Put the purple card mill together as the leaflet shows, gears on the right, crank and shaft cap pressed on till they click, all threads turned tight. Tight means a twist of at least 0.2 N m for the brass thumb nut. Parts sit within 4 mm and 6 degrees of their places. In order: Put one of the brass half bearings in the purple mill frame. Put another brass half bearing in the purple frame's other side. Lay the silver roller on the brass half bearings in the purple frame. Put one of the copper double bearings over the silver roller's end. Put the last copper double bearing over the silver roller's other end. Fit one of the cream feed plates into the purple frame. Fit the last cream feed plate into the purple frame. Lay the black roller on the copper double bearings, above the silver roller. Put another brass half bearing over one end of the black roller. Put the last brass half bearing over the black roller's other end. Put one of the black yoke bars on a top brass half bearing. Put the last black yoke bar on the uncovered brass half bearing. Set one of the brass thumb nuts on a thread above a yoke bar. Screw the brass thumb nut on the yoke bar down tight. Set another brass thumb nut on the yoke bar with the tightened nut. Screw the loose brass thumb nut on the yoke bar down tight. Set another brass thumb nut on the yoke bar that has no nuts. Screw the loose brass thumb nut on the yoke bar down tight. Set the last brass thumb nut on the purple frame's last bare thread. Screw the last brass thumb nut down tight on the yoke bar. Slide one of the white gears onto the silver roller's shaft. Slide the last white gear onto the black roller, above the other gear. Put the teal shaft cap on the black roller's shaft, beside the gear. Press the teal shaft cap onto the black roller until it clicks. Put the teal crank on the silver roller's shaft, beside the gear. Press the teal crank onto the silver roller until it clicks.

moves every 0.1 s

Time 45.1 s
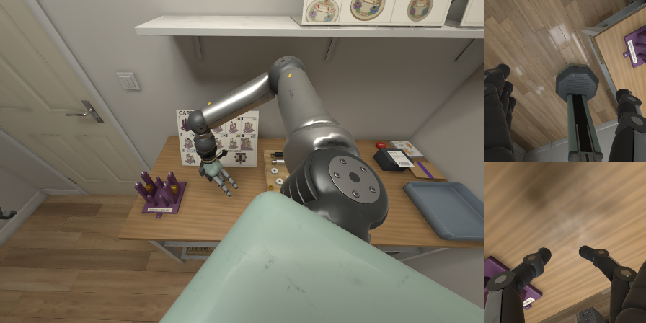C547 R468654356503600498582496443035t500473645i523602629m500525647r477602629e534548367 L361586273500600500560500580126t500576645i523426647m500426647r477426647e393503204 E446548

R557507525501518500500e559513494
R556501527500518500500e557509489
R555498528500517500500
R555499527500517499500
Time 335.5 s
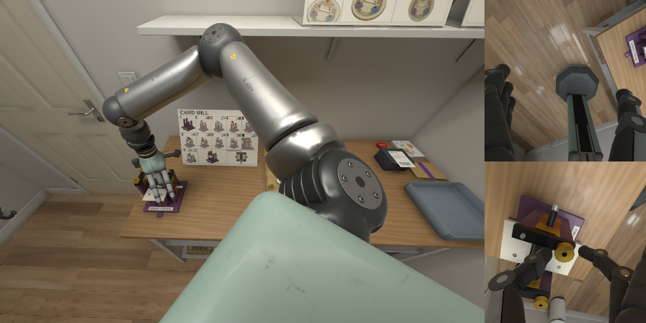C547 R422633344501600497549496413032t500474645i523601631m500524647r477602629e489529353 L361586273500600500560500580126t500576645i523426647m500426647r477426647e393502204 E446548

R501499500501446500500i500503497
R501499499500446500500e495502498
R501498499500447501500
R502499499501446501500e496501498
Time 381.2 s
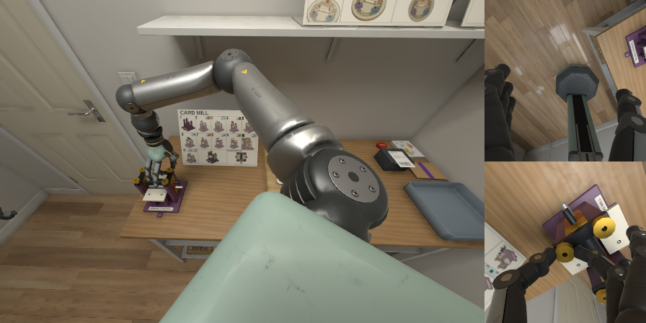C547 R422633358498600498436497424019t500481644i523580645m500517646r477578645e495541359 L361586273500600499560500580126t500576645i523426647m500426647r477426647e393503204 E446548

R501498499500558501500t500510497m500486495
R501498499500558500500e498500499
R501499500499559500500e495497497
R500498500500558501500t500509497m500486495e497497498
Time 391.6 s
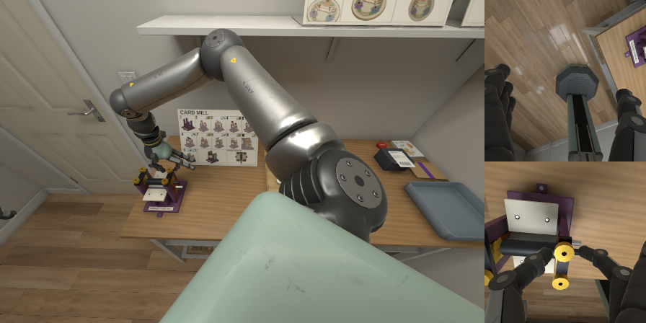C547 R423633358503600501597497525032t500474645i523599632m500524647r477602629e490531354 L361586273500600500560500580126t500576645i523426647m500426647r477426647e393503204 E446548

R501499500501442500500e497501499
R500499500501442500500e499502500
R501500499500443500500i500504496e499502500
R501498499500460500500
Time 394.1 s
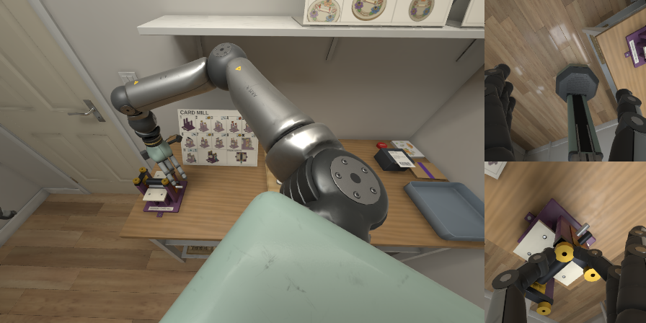C547 R423633358502600498563497422019t500480644i523584643m500517646r477581644e492539357 L361586273500600500560500580126t500576645i523426647m500426647r477426647e393502204 E446548

R502499499500558500500t500515495m500480492
R501498499500558501500t500514495r500498501e503507503
R501499499500558501500e501502501
R501499499500559500500m500481492r500499500
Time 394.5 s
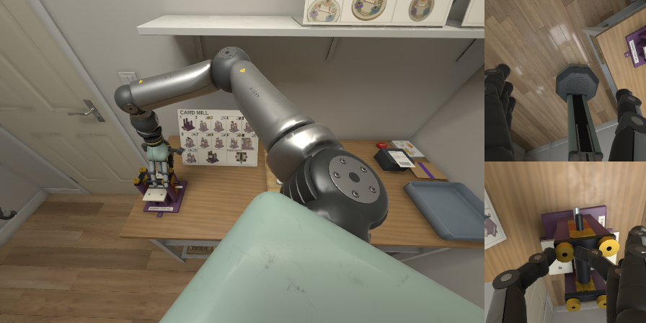C547 R423633358499600497480497402019t500480644i523584643m500517646r477578645e494540358 L361586273500600500560500580126t500576645i523426647m500426647r477426647e393503204 E446548

R500498499500558500500e500506501
R500499500500559501500t500512496m500482493e502501501
R501498500500558501500
R501498500500557501500e498499499
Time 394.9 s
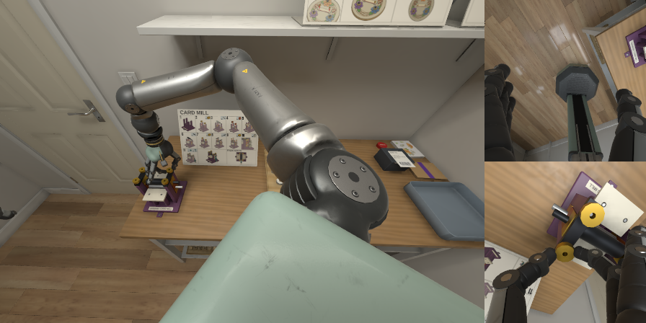C547 R422633358497600499412497453019t500480644i523584643m500517646r477577645e495541359 L361586273500600500560500580126t500576645i523426647m500426647r477426647e393503204 E446548

R501499500499559500500t500511496m500483493e497497498
R501498500500558500500t500510497m500484494e497497498
R501499500500558501500m500485494e495496497
R501499500500558501500t500509497e494498497
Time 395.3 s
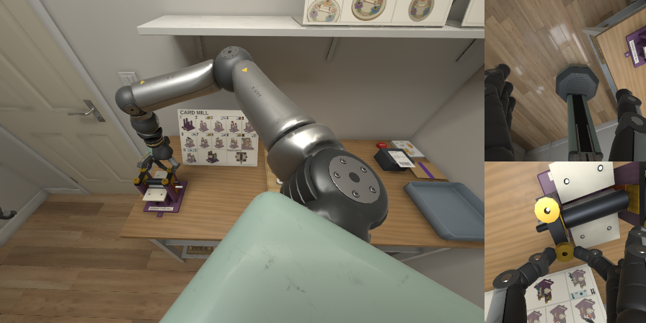C547 R422633358497600501408497539019t500480645i523584643m500517646r477578645e495540359 L361586273500600500560500580126t500576645i523426647m500426647r477426647e393503204 E446548

R501498500500557500500m500487495
R501499500500541500500t500509497
R501499500500518500500m500488496
hold
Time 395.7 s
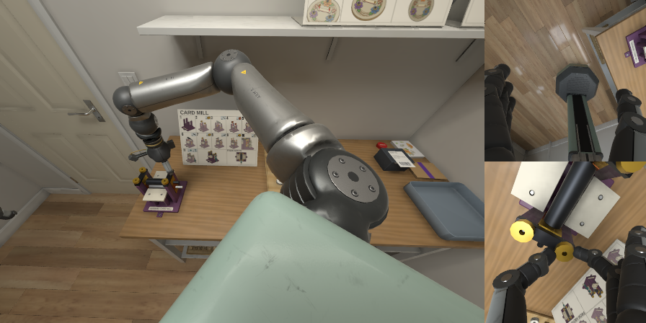C547 R422633358499600503445497583019t500480645i523584643m500517646r477578645e494542359 L361586273500600500560500580126t500576645i523426647m500426647r477426647e393503204 E446548

Rt500509497
Rt500508497m500490496
Rt500503499i500502499m500495499
R501499500500500501500t500499500i500501500m500500499
Rm500501500
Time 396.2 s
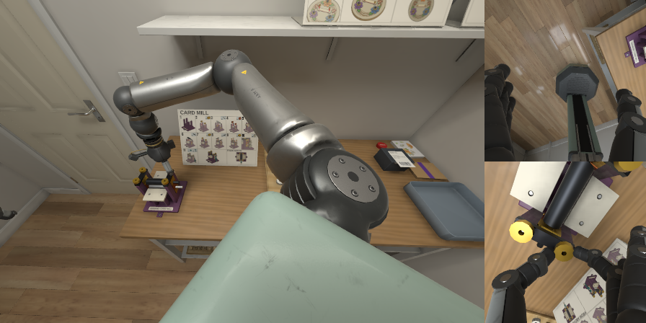C547 R422633359498600503446497584022t500478645i523584643m500517646r477578645e494542359 L361586273500600500560500580126t500576645i523426647m500426647r477426647e393503204 E446548

R501499499500499500500m500501500
R501499499500482500500t500500499i500499500m500501500e496494497
R501499499500458500500t500498500i500503498m500503500r500505498
R501499499501445500500t500496500i500502499m500506500
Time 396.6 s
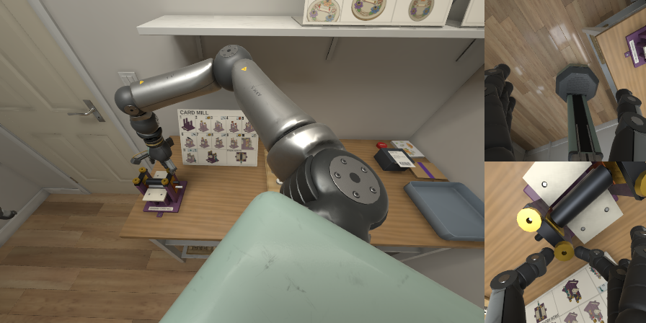C547 R422633358497600502417497555025t500477645i523585642m500520646r477580644e495539359 L361586273500600500560500580126t500576645i523426647m500426647r477426647e393503204 E446548

R501499498501442500500t500496500i500504498r500504498
R501499498500442499500t500498500i500508495r500510494e495489495
R501499498500441499500i500511492r500514492
R501499498500441500500i500509493r500516490
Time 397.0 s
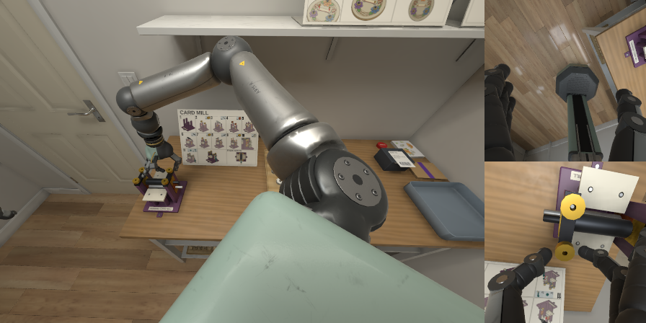C547 R422633358497600499405497470032t500474645i523594637m500524646r477592637e494535357 L361586273500600500560500580126t500576645i523426647m500426647r477426647e393503204 E446548

R501499498500442500500i500505496r500512491e493488493
R501499499501442500500i500505495r500507494
R501499499501443500500i500506495
R501499499500443500500
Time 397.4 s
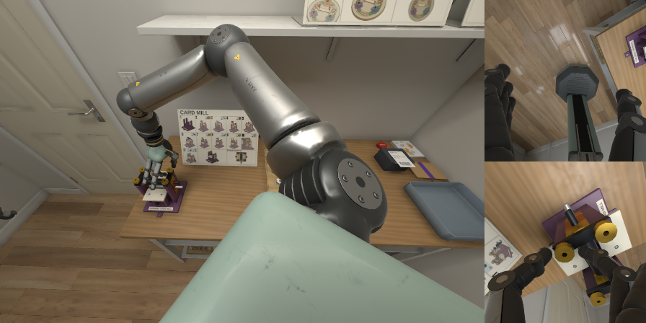C547 R422633358499600497462497407033t500474645i523601631m500524646r477599633e492530355 L361586273500600500560500580126t500576645i523426647m500426647r477426647e393503204 E446548

R501499499500444500500i500504497r500504496e491494493
R501499499501445500500e491502496
R501499499501445500500e494507499
R502499499500445500500r500502498e494508500
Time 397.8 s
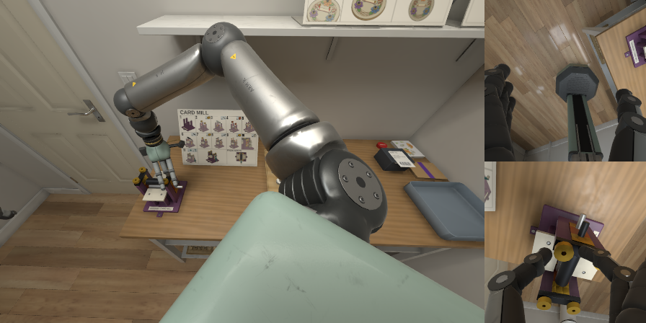C547 R423633358501600497545497411033t500474645i523603629m500524646r477599633e491529354 L361586273500600500560500580126t500576645i523426647m500426647r477426647e393502204 E446548

R502499500500445499500e494506499
R501499500501445500500e493505498
R501500499501443500500r500505496e495506499
R501499499500442500500e496507500
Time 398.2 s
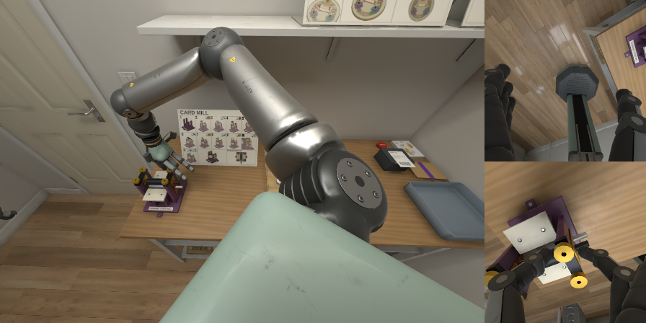C547 R423633358503600499597497475033t500474645i523603629m500524646r477599633e490531354 L361586273500600500560500580126t500576645i523426647m500426647r477426647e393503204 E446548

R501499499500441500500r500503497e496503499
R501499500501443500500r500503497e497502499
R501499499501442500500r500503497e498504500
R501499499500442500500r500503498
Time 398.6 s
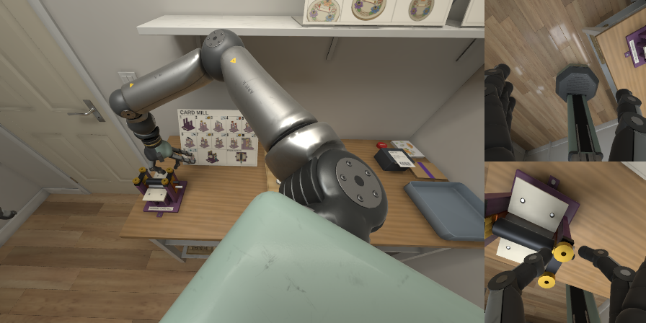C547 R423633358503600502581497559033t500474645i523603629m500524646r477599632e490531354 L361586273500600500560500580126t500576645i523426647m500426647r477426647e393502204 E446548

R501499499500442500500e499501500
R501498499501454500500r500503497
R501500499500476500500
R500499500500493500500
